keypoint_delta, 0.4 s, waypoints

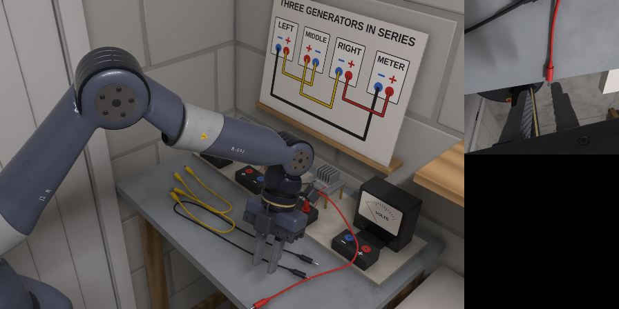R 62 676 632, -18 94 -29, 77 -5 -63, 25. Camera 760, 0 56 83, 100 0 0

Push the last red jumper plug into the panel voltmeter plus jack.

R511529458481496531461500512
